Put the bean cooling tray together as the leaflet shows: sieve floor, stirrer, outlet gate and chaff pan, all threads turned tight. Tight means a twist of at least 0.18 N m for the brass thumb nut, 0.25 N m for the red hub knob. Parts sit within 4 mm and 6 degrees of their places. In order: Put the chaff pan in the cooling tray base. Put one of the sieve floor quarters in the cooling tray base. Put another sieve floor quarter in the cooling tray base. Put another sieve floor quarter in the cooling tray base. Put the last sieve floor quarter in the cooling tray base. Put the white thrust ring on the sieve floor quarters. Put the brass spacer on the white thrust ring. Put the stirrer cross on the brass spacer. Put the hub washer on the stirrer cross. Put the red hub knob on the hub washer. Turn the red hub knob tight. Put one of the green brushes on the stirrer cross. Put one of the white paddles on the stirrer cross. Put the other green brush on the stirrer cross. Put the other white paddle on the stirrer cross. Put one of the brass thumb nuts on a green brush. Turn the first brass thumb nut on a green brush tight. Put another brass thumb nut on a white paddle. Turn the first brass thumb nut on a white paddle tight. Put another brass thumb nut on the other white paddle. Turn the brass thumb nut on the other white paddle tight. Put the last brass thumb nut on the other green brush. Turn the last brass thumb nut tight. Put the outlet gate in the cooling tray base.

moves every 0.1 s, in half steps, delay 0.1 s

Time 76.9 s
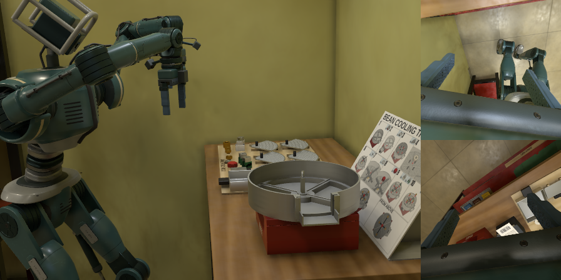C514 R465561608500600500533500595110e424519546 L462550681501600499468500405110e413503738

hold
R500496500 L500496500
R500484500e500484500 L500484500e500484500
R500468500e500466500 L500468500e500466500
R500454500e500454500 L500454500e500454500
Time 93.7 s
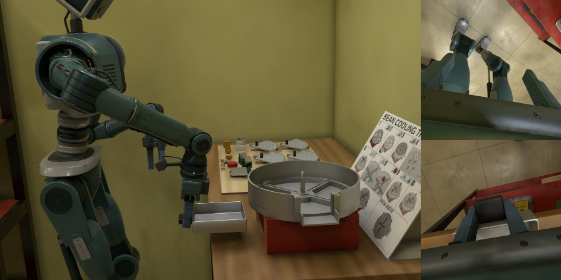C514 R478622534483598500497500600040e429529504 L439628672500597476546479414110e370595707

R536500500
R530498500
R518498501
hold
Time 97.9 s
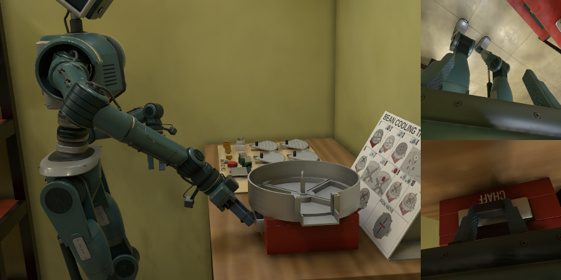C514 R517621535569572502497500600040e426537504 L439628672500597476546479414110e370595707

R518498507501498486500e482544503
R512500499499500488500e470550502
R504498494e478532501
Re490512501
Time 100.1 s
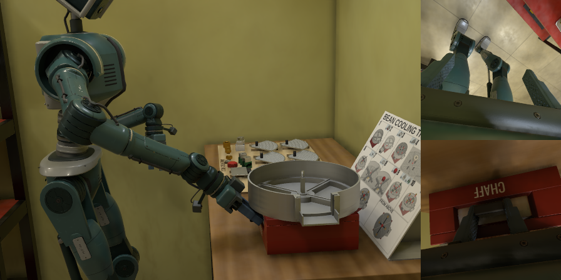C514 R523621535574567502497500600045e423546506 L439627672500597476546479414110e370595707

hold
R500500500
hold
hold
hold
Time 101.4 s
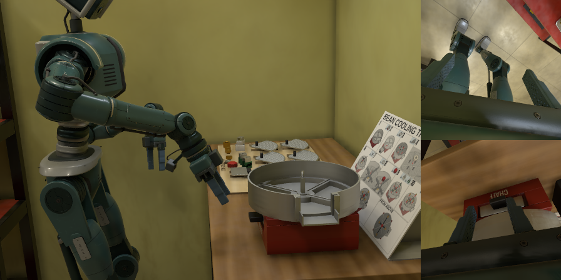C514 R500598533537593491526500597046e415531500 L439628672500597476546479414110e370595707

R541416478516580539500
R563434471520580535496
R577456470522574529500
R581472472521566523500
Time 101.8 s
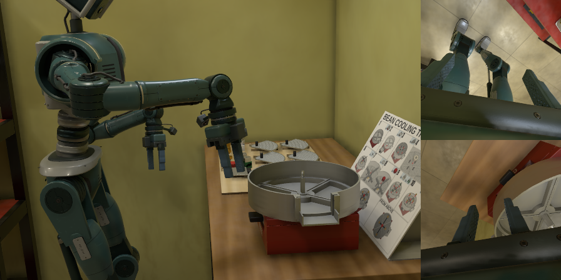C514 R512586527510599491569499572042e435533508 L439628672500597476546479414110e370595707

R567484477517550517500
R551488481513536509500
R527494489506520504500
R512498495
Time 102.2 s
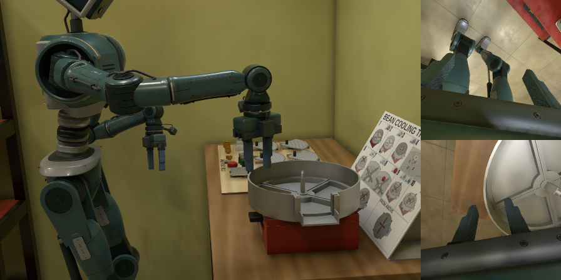C514 R523583524500600500586500551042e448533517 L439628672500597476546479414110e370595707

hold
hold
hold
R500500498500502500500 B501501503
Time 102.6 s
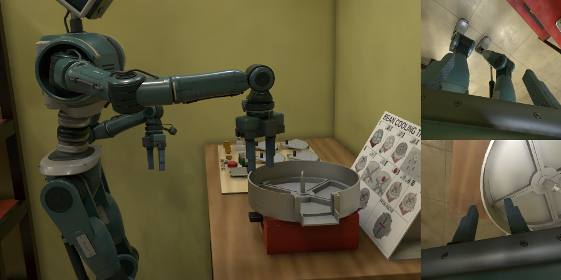C514 R523583524500600500586500550042e448533517 L439628672500597476546479414110e370595707

B503502511
R500500502 B506503521
B509505530
B512507539
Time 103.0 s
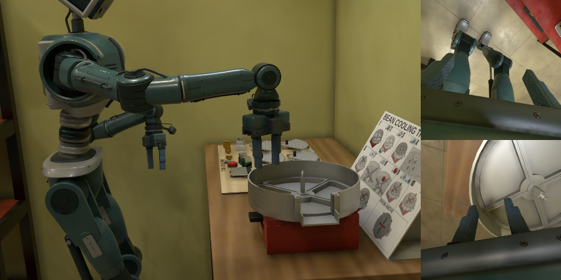C514 R533583535500600500583500555042e456533522 L439627677502597476552479417110e368595707

B515509547
B517510555
B518511562
B520512568
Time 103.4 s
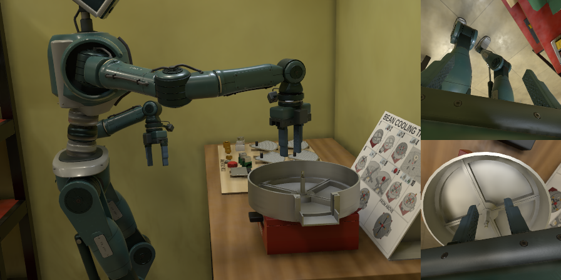C514 R551584561500600500575500567042e479533540 L438628689505597477563479426110e363595709

B522513573
B523514577
B523515581
B524516582
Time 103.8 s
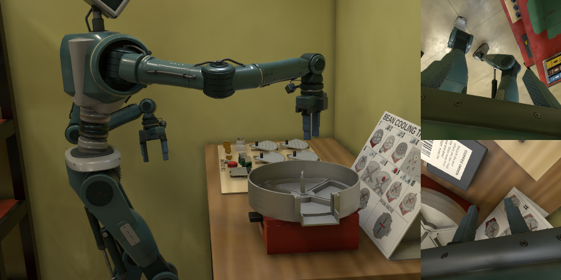C514 R574584614500600500555500583042e506533570 L432628708511597479580479444110e356595709

B525516584
B525516584
B524515583
B523515580
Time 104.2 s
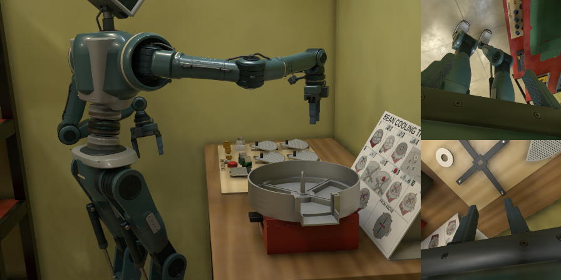C514 R582584662500600500536500593042e528533609 L424628724515597482590479463110e348595707

B522514577
B521513572
B520512567
B519511561
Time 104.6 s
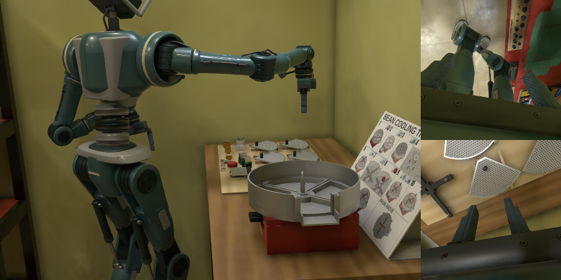C514 R580583709500600500515500599042e538533647 L412628736519597485596479483110e341595704

B517510554
B514508546
B511507538
B508505529
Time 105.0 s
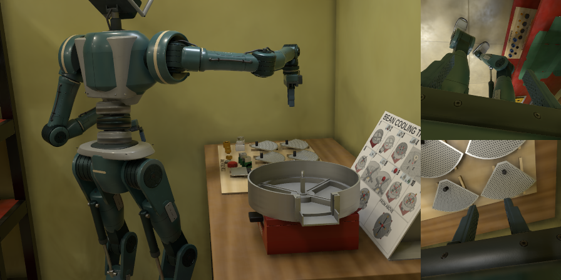C514 R572583743500600500500500600042e540533673 L402628744521597489598479498110e337595701

B506503520
B503501510
hold
hold
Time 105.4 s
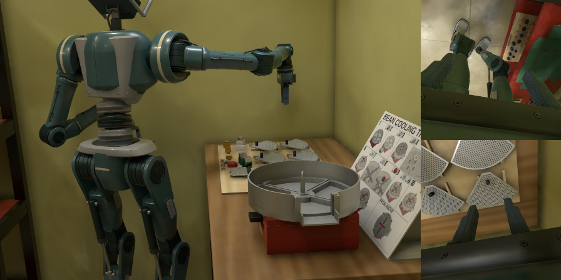C514 R570583748500600500498500600042e540533679 L400628745521597489598479500110e337595700

hold
hold
hold
E489500
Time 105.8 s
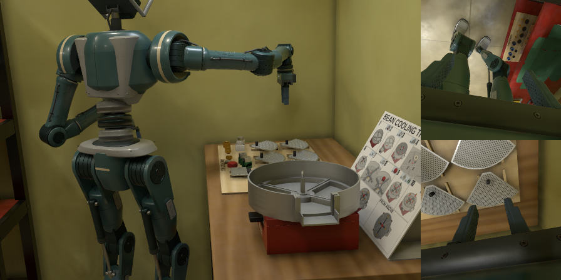C514 R570583748500600500498500600042e540533679 L400628745521597489598479500110e337595700

E464500
E431500
E403500
E391500
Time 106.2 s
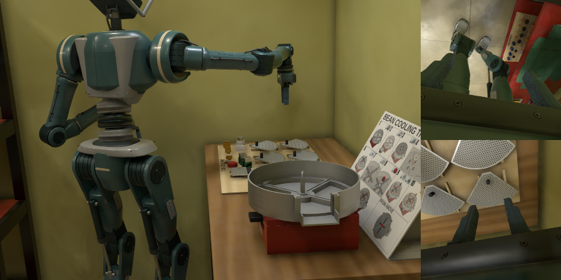C514 R570583748500600500498500600042e540533679 L400628745521597489598479500110e337595700

E401500
E430500
hold
hold
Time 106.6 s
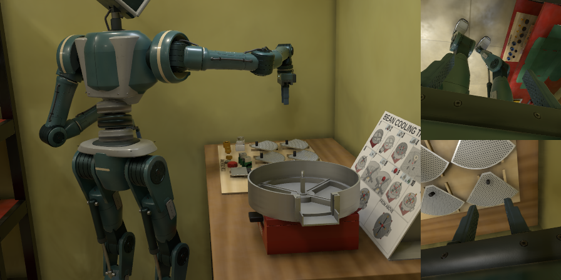C514 R570583748500600500498500600042e540533679 L400628745521597489598479500110e337595700

hold
hold
hold
hold
R502524496
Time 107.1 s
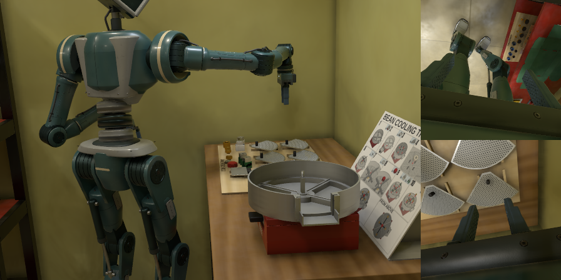C514 R570583748500600500498500600042e540533679 L400628745521597489598479500110e337595700

R504550495
R506574492500502500500
R506588492
R507596490500502500500
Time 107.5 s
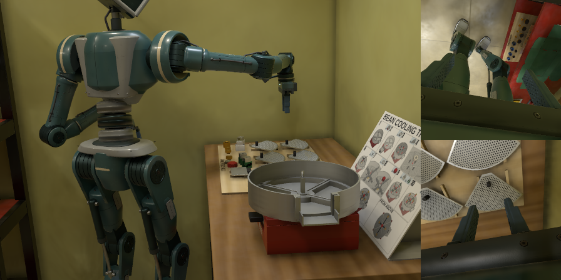C514 R571597747500600500498500600042e540538679 L400628745521597489598479500110e337595700

R506594492
R505578494
R505560494501502498500
R502534496
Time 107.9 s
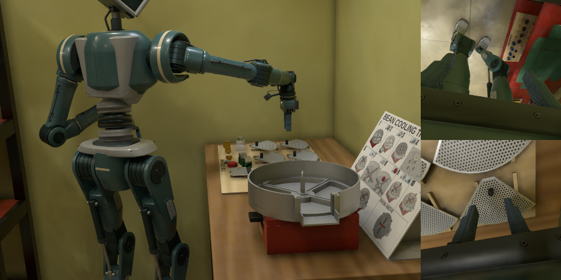C514 R572614745500600500499500600042e538544680 L400628745521597489598479500110e337595700

R501512498
hold
hold
R497514501500500500487
R494528504500500500483
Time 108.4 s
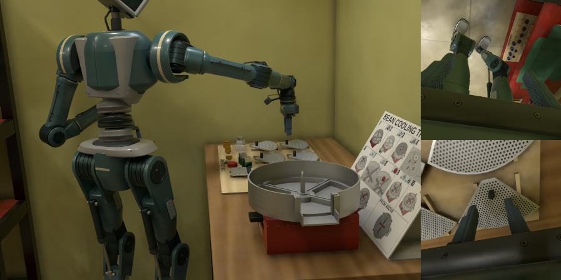C514 R572617745500600500500500600041e537545680 L400628745521597489598479500110e337595700

R491538505
R494538504
R497538501
R500532500
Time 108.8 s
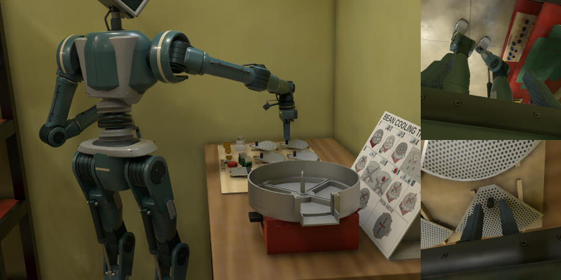C514 R571624746500600500500500600025e535549683 L400628745521597489598479500110e337595700

R500518500
R500506500
hold
R500500500500500500475
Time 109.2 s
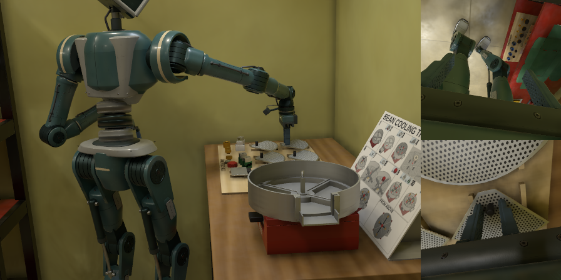C514 R571627746500600500500500600025e535550683 L400628745521597489598479500110e337595700

hold
hold
hold
hold
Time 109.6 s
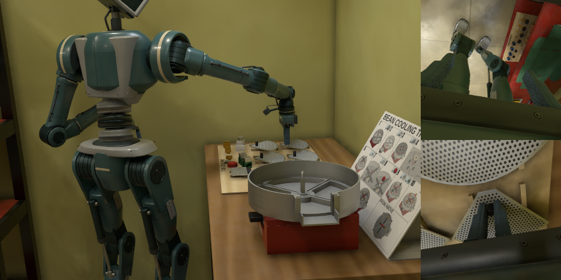C514 R571627746500600500500500600011e535550683 L400628745521597489598479500110e337595700

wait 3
R500480500
R500460500
R502436501
R499422502
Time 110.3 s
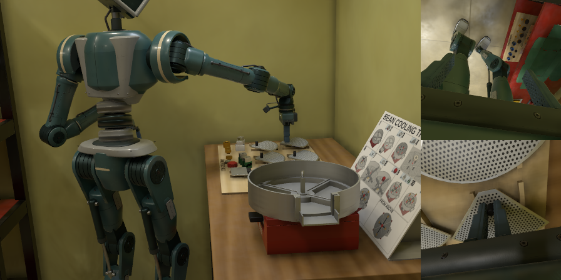C514 R571622746500600500500500600011e537547681 L400628745521597489598479500110e337595700

R500414500
R500414500
R500416500
R500416500
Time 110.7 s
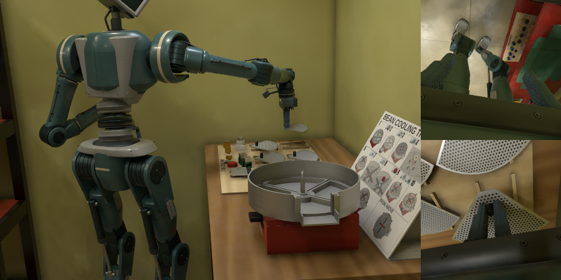C514 R571604746500600500500500600011e539540678 L400628745521597489598479500110e337595700

R499416502
R500418500
R500432500
R500448500
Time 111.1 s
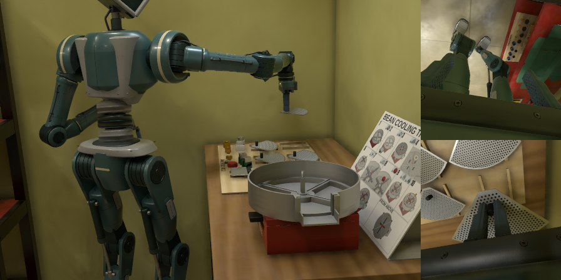C514 R571586746500600500500500600011e541534677 L400628745521597489598479500110e337595700

R500472500
R500490500
hold
hold
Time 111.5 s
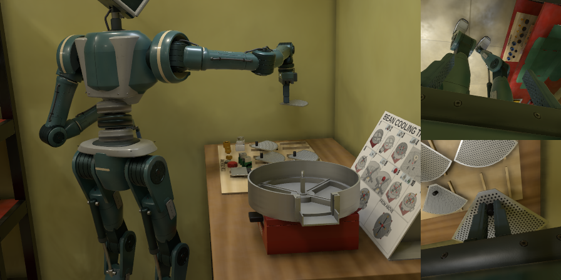C514 R571582746500600500500500600011e541533677 L400628745521597489598479500110e337595700

B500500496
B501501487
B502501472
B503502457
B504503445
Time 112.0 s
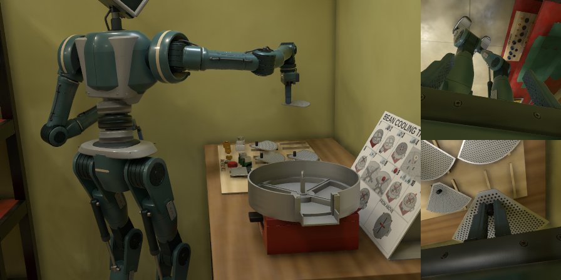C514 R576582734500600500507500600011e540533668 L405628746520597488597479493110e338595706

R500498500 B504503436
B505503429
B505504425
B506504424
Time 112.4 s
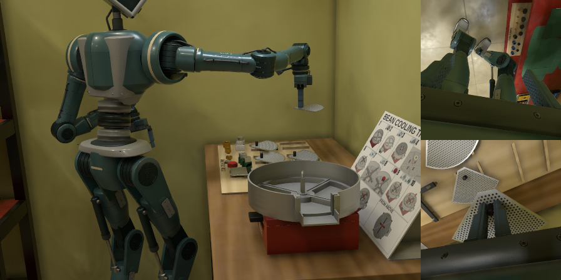C514 R583582707500600500524500597011e536533644 L417628748518597484595479476110e346595722

B505503427
B505503433
B504503442
B503502454
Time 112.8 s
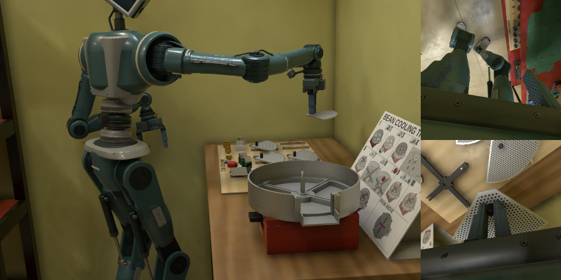C514 R586582673500600500544500590011e527533622 L431627747514597481588479457110e356595736

B502501467
B501501482
hold
hold
